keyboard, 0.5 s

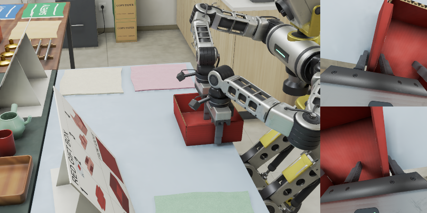R 152 725 1306, 0 100 -1, -16 1 99, 69. L 174 718 1127, -1 100 2, -15 -2 99, 34. Base. Camera 739, 0 48 88, 100 1 0

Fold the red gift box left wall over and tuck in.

R> r1 w1 L> a1 f3 w3 i1 x1
